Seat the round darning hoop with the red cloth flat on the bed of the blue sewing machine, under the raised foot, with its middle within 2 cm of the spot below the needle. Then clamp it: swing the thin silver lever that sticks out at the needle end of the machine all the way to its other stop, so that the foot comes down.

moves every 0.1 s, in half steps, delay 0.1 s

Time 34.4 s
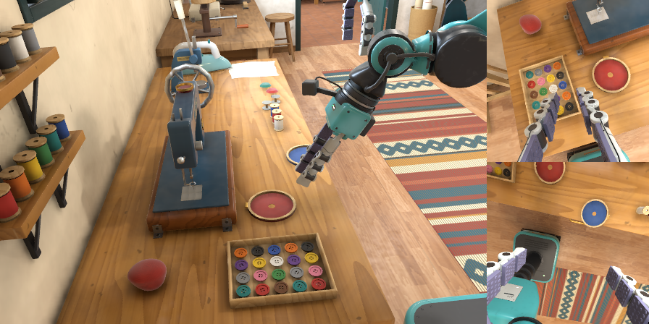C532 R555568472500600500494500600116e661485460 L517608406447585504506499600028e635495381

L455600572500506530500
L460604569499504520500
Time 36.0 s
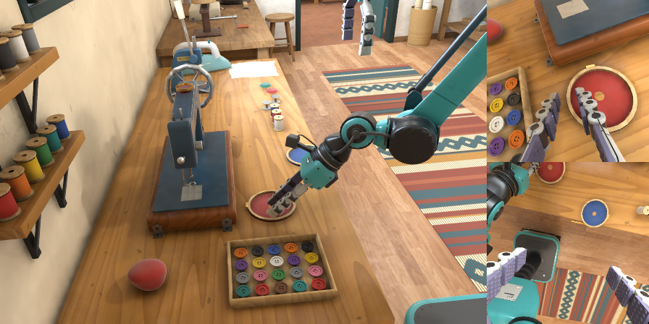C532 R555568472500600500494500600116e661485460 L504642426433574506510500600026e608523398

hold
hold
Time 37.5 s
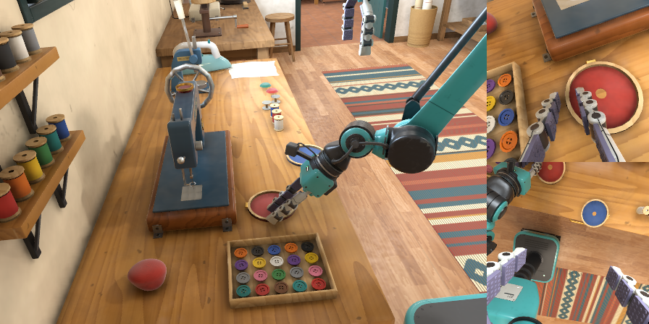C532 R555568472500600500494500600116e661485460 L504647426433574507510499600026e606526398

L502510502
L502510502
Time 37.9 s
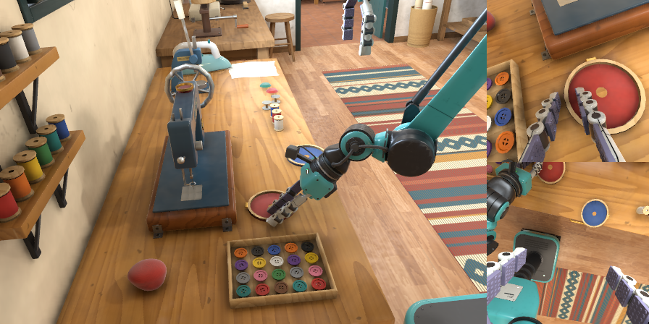C532 R555568472500600500494500600116e661485460 L504649426433574507510499600026e605528399

hold
hold
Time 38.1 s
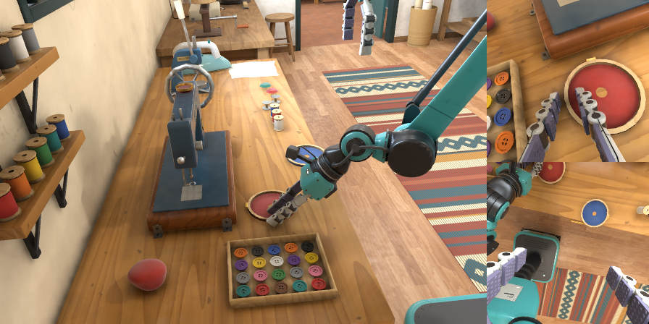C532 R555568472500600500494500600116e661485460 L504649426433574507510499600026e605528399

hold
hold
hold
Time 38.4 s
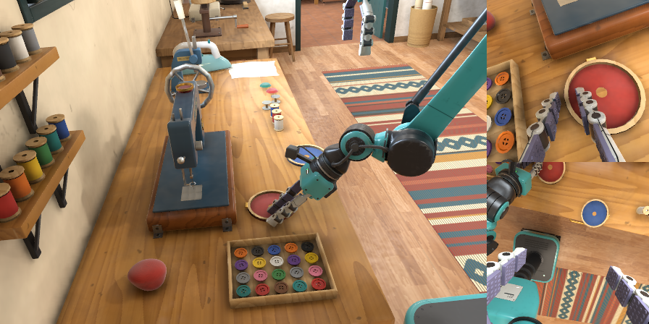C532 R555568472500600500494500600116e661485460 L504649426433574507510499600026e605528399

L502498502500500500474
hold
hold
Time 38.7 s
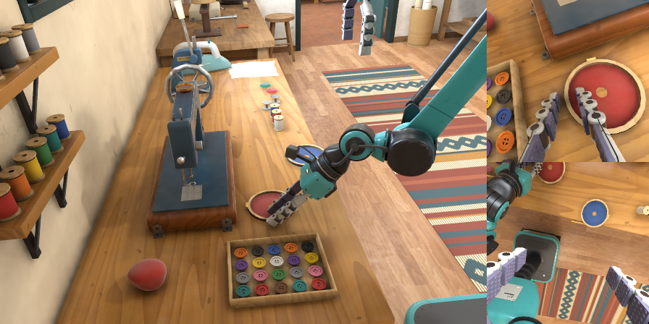C532 R555568472500600500494500600116e661485460 L504649426433574507510499600026e605528399

hold
hold
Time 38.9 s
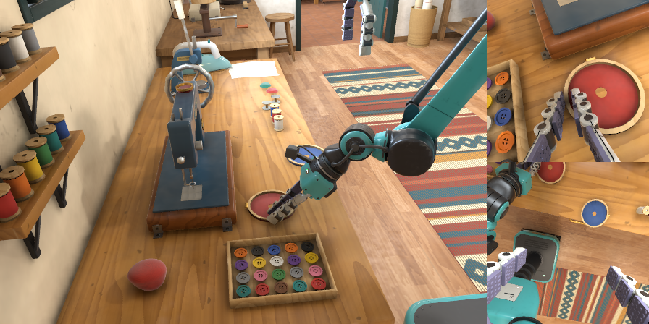C532 R555568472500600500494500600116e661485460 L504649426433574507510499600013e605528399

hold
L502490500
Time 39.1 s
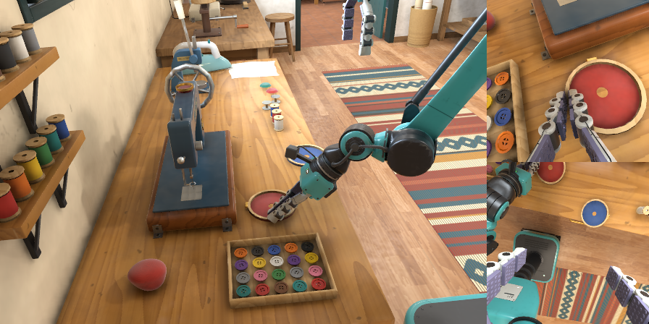C532 R555568472500600500494500600116e661485460 L504649426433574507510499600004e605528399

L502474500
L502450500
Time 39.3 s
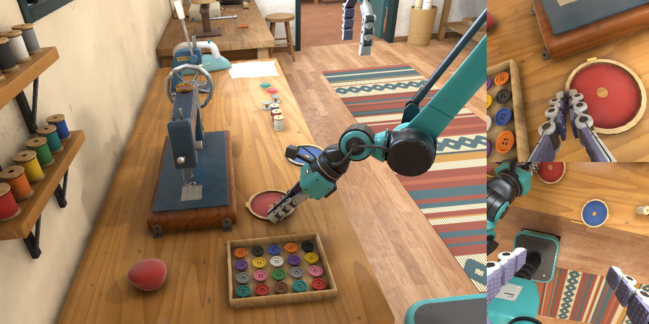C532 R555568472500600500494500600116e661485460 L504649426433574507510499600004e605528399

L502420502
L502410502
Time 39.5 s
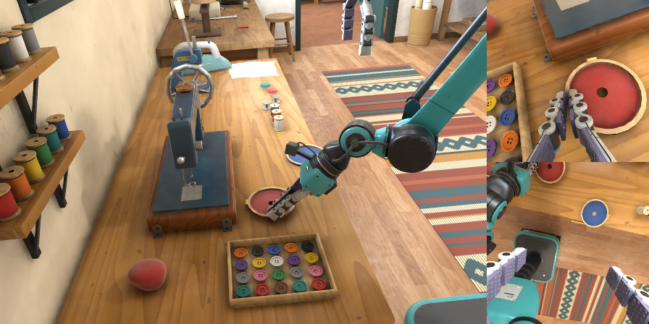C532 R555568472500600500494500600116e661485460 L504645426434574507510499600004e607525398

L502434502
L502468502
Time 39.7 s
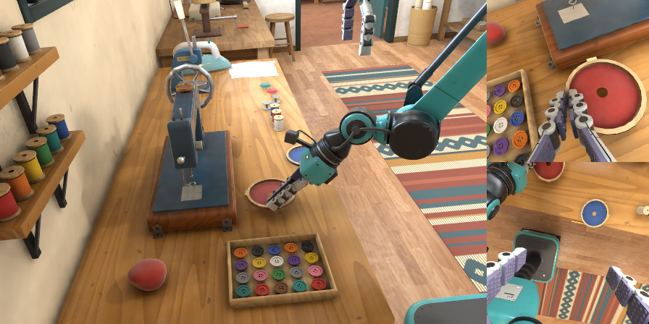C532 R555568472500600500494500600116e661485460 L504637426434575507510499600004e611519397

hold
hold
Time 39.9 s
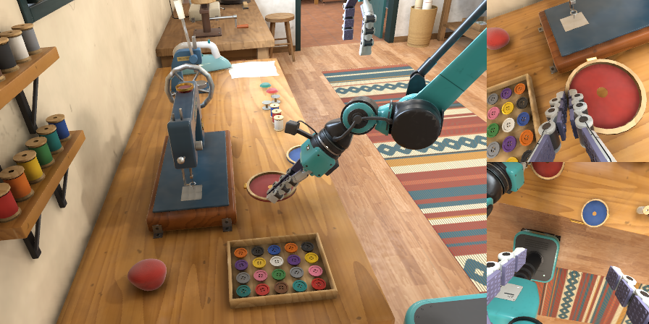C532 R555568472500600500494500600116e661485460 L504634425434575507510499600004e612517396

hold
L483492506498496500500
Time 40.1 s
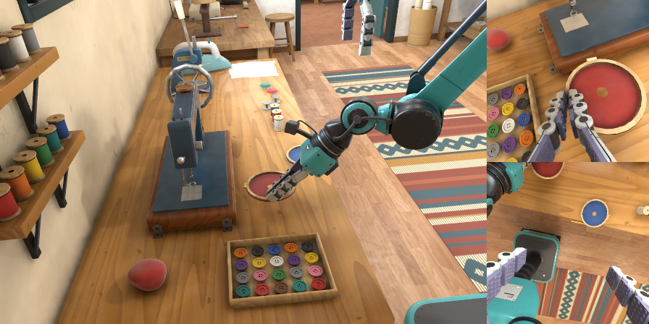C532 R555568472500600500494500600116e661485460 L504634426433574507510499600004e612517396

L460486508498490500500
L431480514498482500500
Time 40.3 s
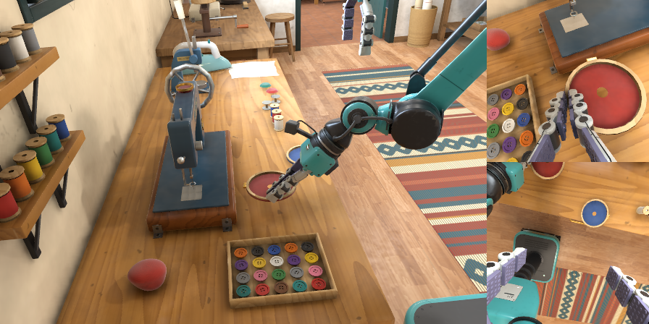C532 R555568472500600500494500600116e661485460 L503633426433574507509499600004e612517396

L413480518498478500500
L405488517500480500500
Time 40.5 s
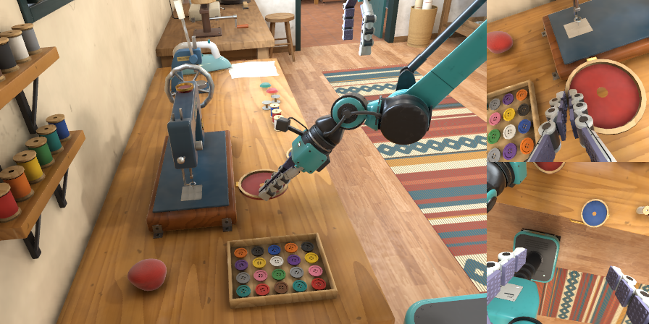C532 R555568472500600500494500600116e661485460 L498632426434575503505500600004e611519397

L407500513500484500500
L424512509
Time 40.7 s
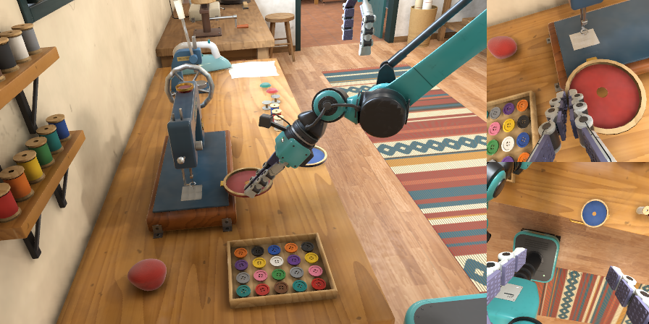C532 R555568472500600500494500600116e661485460 L491631428434575499499501600004e608523398

L447516506
L471512504
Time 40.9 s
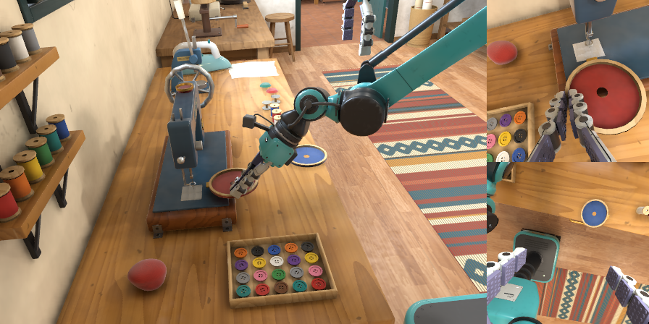C532 R555568472500600500494500600116e661485460 L483631429435576496495501600004e605529399

hold
L500500502
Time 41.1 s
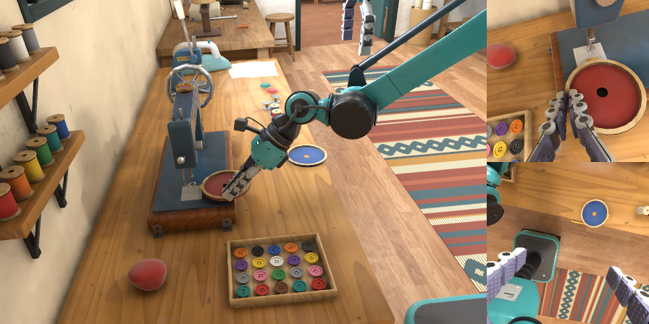C532 R555568472500600500494500600116e661485460 L478633429434575496494501600004e603532400

hold
hold
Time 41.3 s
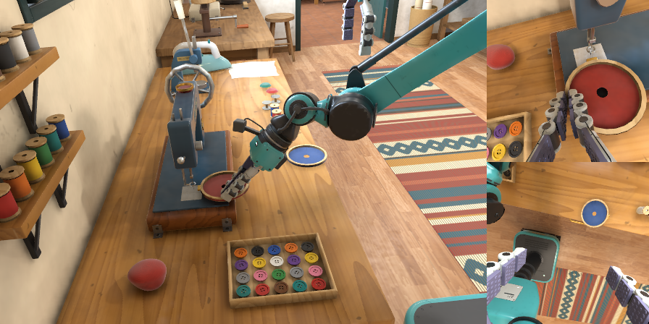C532 R555568472500600500494500600116e661485460 L478634429434575496494500600004e603532400

hold
L502502502
L502506502
L502508502
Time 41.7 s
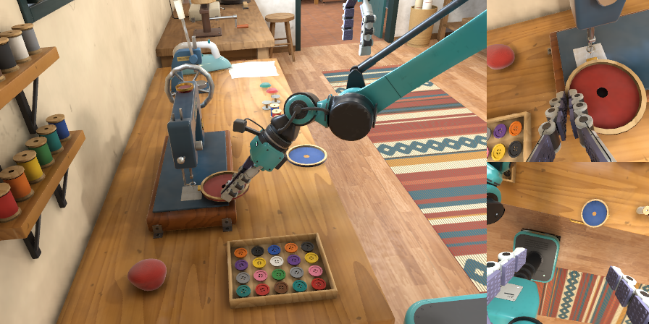C532 R555568472500600500494500600116e661485460 L478634429434575496494500600004e603533400

L502508502
L502508502
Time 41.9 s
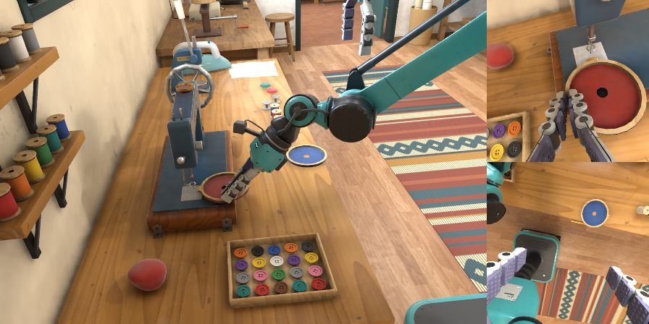C532 R555568472500600500494500600116e661485460 L478635429434575496494500600004e603533400

L502508502
L502508502
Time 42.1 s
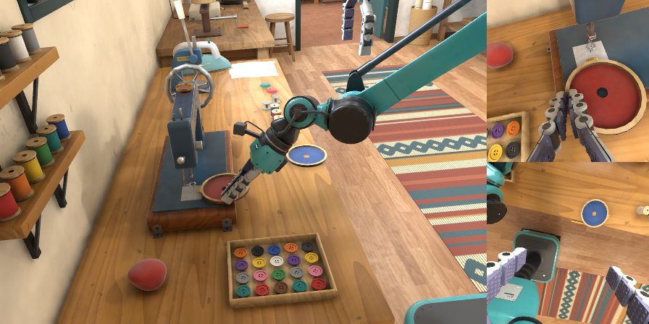C532 R555568472500600500494500600116e661485460 L478636429434575496494500600004e602534400

L502510500
L502498502
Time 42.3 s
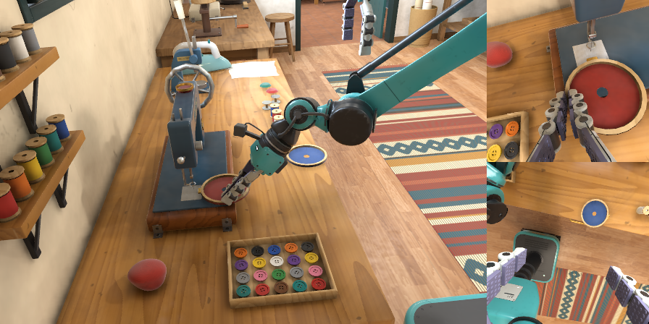C532 R555568472500600500494500600116e661485460 L478636429434575496494500600004e602534400

hold
hold
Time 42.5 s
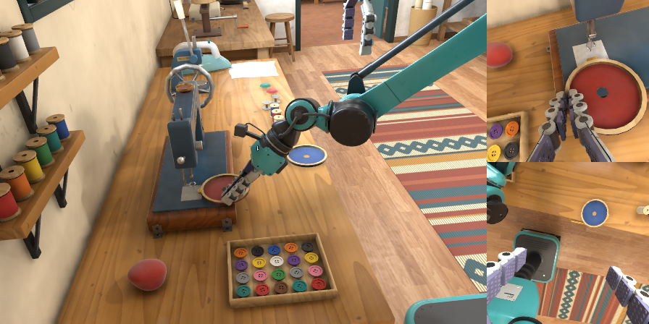C532 R555568472500600500494500600116e661485460 L478636429433575496494500600004e602534400

hold
hold
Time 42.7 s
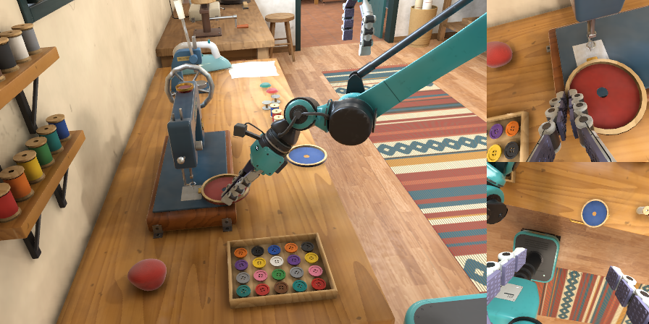C532 R555568472500600500494500600116e661485460 L478636429434575496494500600004e602534400

hold
L492498501500500498500
L478498499499500496500
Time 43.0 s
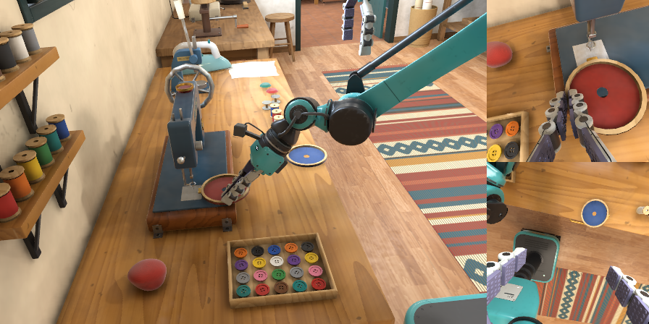C532 R555568472500600500494500600116e661485460 L478636429434575496494500600004e602534400

L460498498
L448498499501500496500
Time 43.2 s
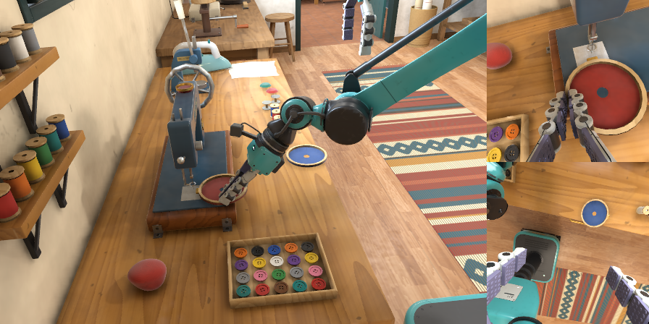C532 R555568472500600500494500600116e661485460 L475636429435576496494501600004e601535400

L438498497
L434498497500500498500
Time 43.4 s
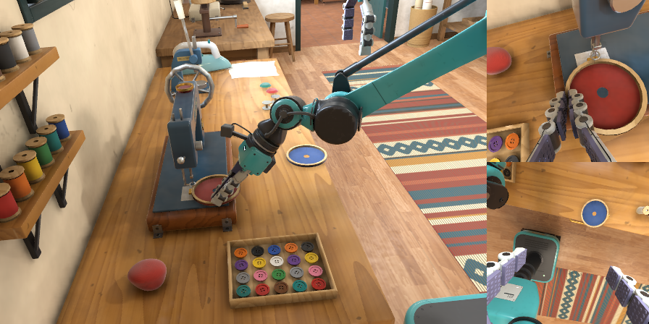C532 R555568472500600500494500600116e661485460 L470636429436577496494501600004e600539400

L440498497
L452496497
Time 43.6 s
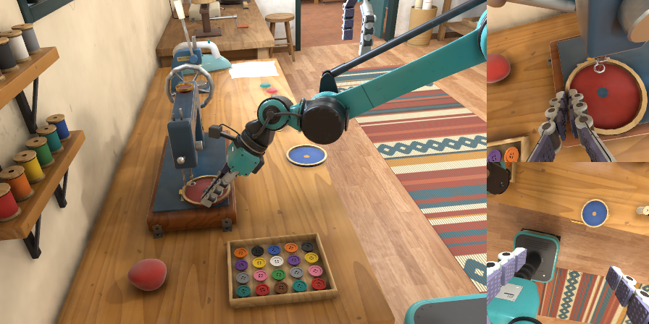C532 R555568472500600500494500600116e661485460 L464636428437577496494501600004e597544399

L472496500
hold
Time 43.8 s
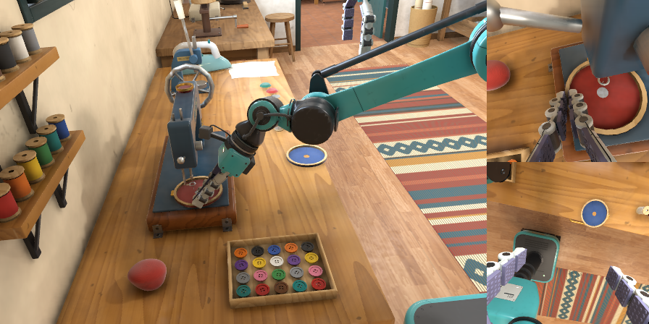C532 R555568472500600500494500600116e661485460 L460636428437578496494501600004e595549399

hold
L502496502
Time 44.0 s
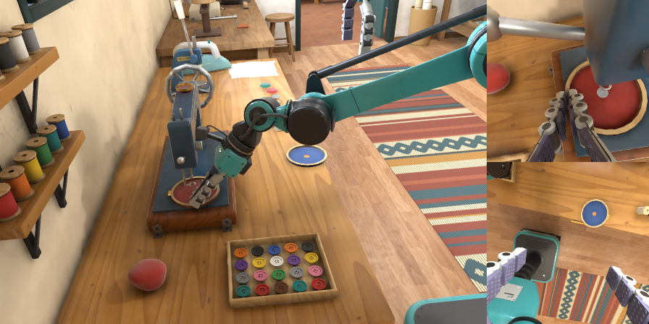C532 R555568472500600500494500600116e661485460 L459636428437577496494501600004e595551399

hold
L502498502500500500510
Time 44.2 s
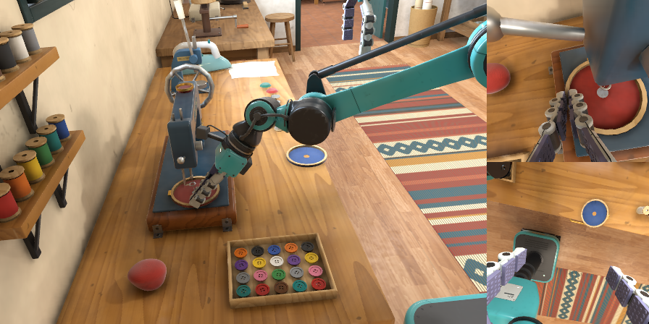C532 R555568472500600500494500600116e661485460 L459636428437577496494501600004e595551399

hold
hold
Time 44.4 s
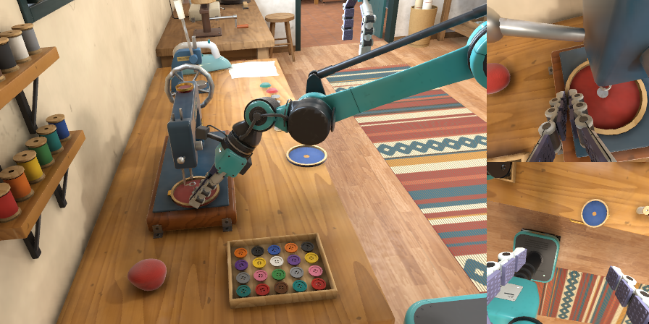C532 R555568472500600500494500600116e661485460 L459636428437577496494501600006e595551399

hold
L504494501500500500503
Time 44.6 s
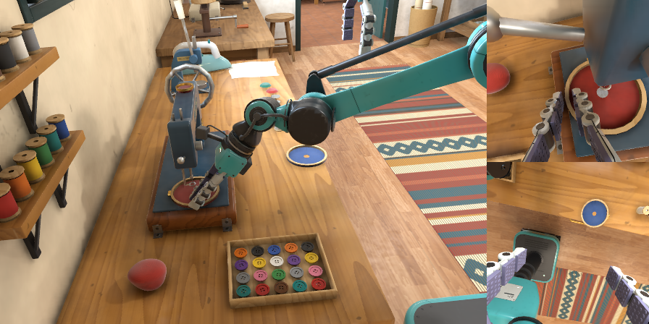C532 R555568472500600500494500600116e661485460 L459636428437577496494501600016e595551399

L516480502500502500500
L530460500500506502496
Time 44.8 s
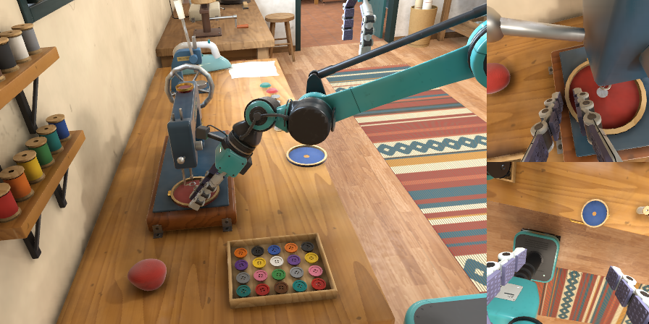C532 R555568472500600500494500600116e661485460 L459636428437577496494500600019e595551399

L547434495500508502500
L555412486500510502492
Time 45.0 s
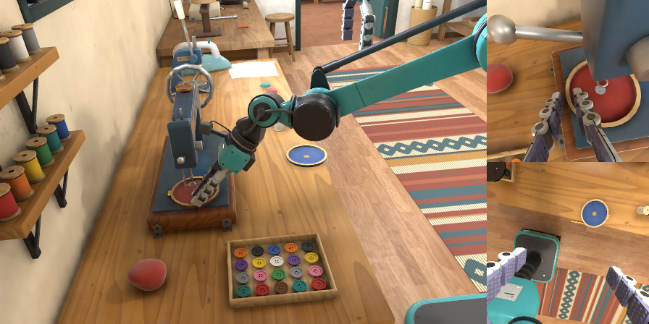C532 R555568472500600500494500600116e661485460 L462632428436577497496500600015e596547398

L549392481500510500500
L535380481500508500497
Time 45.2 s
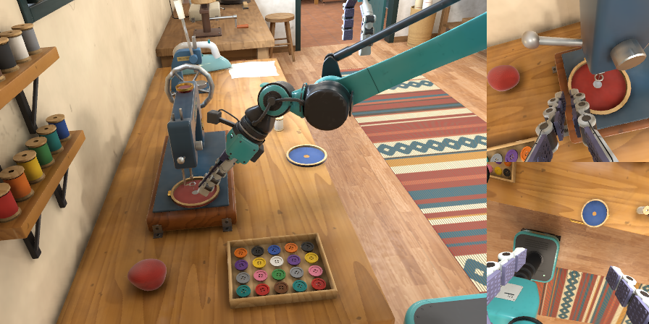C532 R555568472500600500494500600116e661485460 L467624426436576499499500600010e600537397

L516372488500506500500
L497374493500502500495
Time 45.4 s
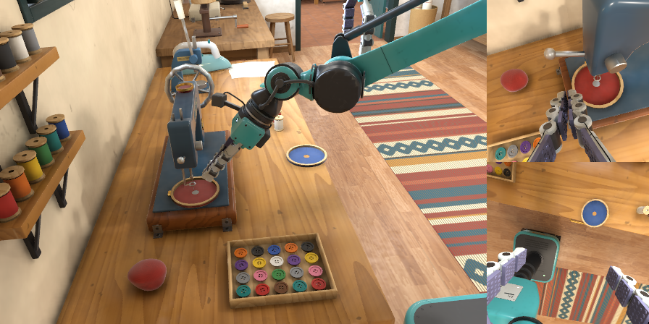C532 R555568472500600500494500600116e661485460 L470614425436577501502500600003e604528395

L468396497
L444424498
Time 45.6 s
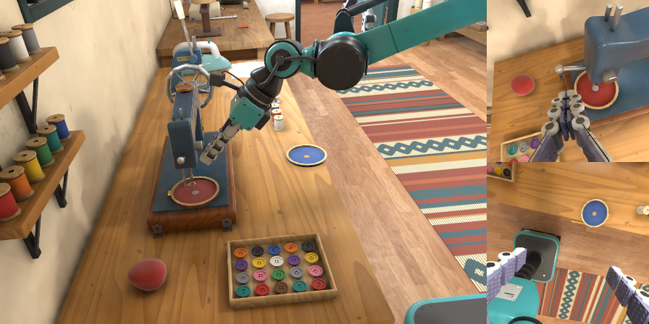C532 R555568472500600500494500600116e661485460 L469603424436577501502500600000e607522393

L434462498
L444488498
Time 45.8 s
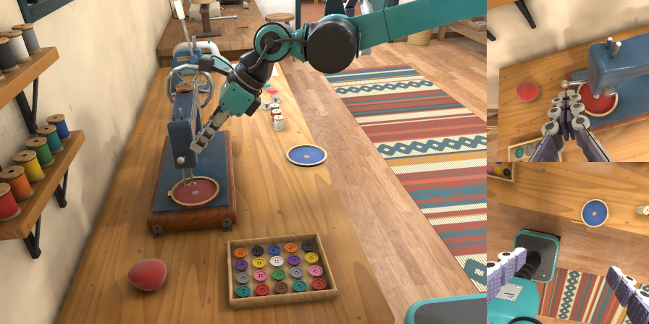C532 R555568472500600500494500600116e661485460 L465598424436577501502500600000e606523393

L466500499
hold
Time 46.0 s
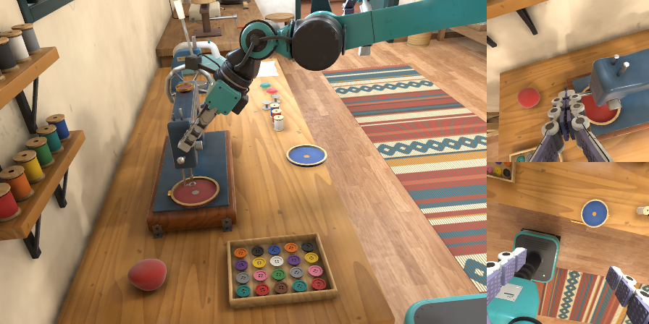C532 R555568472500600500494500600116e661485460 L459597423436577501502500600000e602529393

hold
L502498502
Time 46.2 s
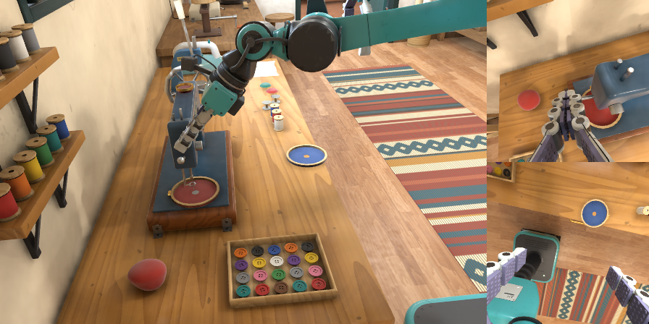C532 R555568472500600500494500600116e661485460 L458597423436577501502500600000e601531393

hold
hold
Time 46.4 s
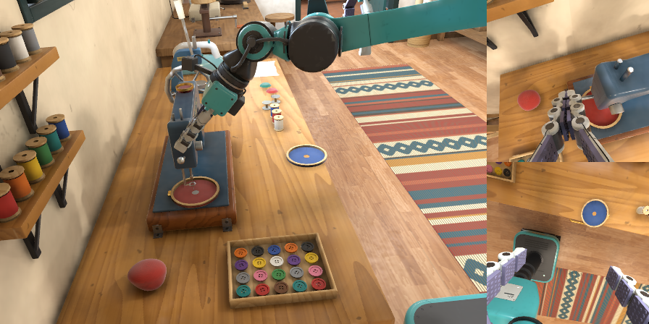C532 R555568472500600500494500600116e661485460 L458597423436577501502500600000e601531393

hold
L502498502
L501498504
hold
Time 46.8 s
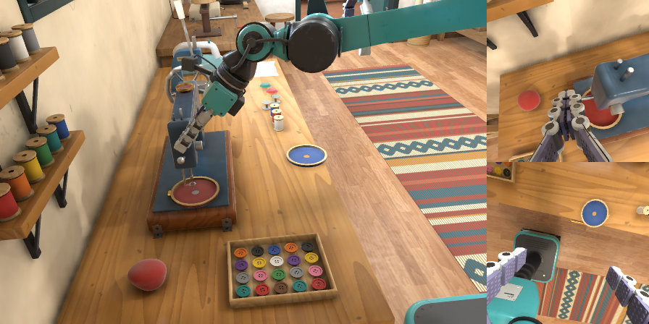C532 R555568472500600500494500600116e661485460 L457597423436577501502500600000e601531393

hold
L502498502
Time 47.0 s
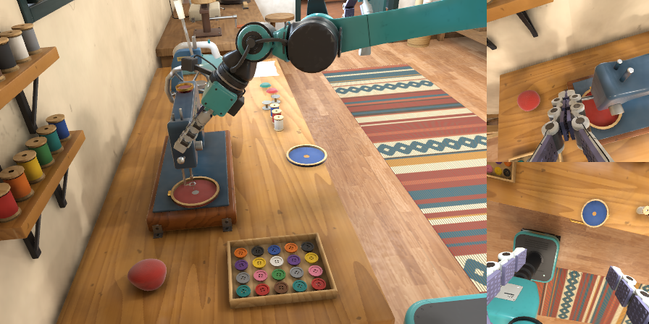C532 R555568472500600500494500600116e661485460 L457597423436577501502500600000e601532393

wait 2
L504510501
L504524499
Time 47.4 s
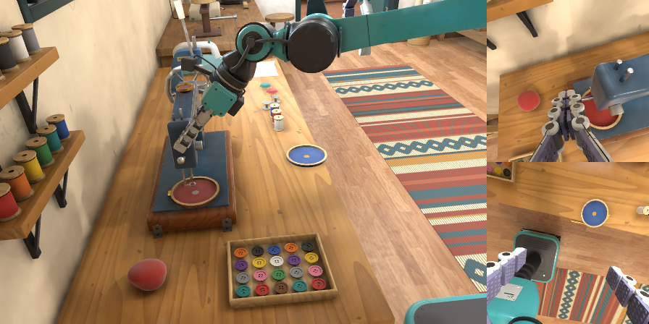C532 R555568472500600500494500600116e661485460 L457597423436577501502500600000e601532393

L504538499
L502544498
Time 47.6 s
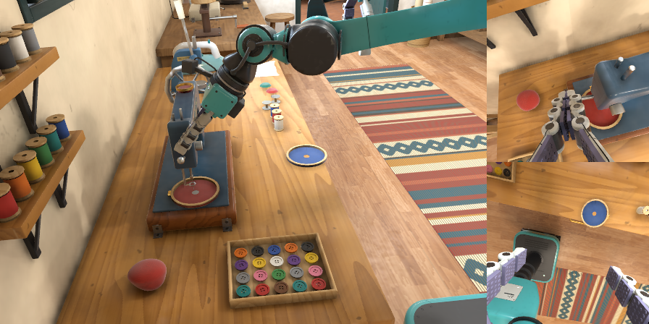C532 R555568472500600500494500600116e661485460 L458599423436577501502500600000e601532393

L502546500
L502546502
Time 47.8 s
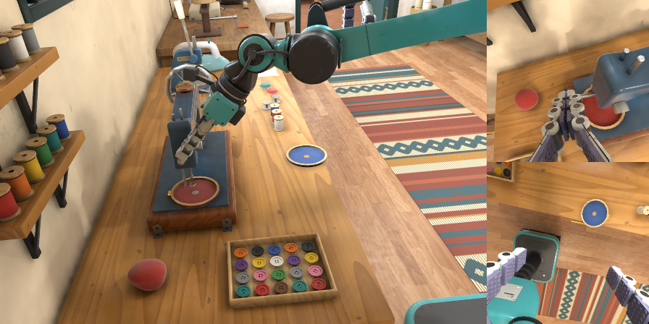C532 R555568472500600500494500600116e661485460 L458603423436577501502500600000e600533393

L501542504
L501534506
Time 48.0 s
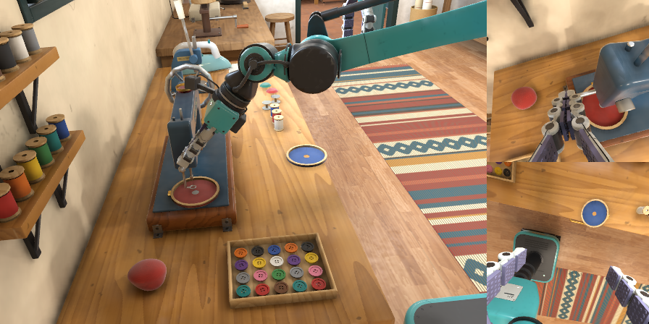C532 R555568472500600500494500600116e661485460 L458607423436577501502500600000e600534393

hold
L503506505
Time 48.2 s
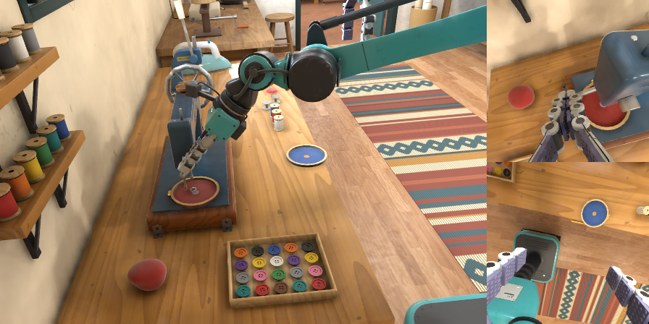C532 R555568472500600500494500600116e661485460 L457611423436577501502500600000e599536393

hold
hold
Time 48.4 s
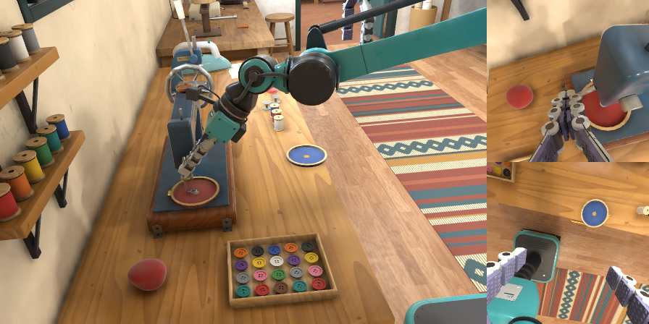C532 R555568472500600500494500600116e661485460 L457612423436577501502500600000e599536394

hold
L520490499
